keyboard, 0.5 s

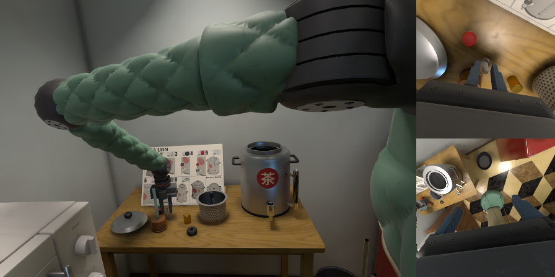R 552 -110 834, 0 100 0, 97 0 -26, 110. L -229 552 914, 0 100 0, 100 0 4, 24. Base. Camera 595, -2 25 97, 100 8 0

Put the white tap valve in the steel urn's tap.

L> a1 r1 s1 x24
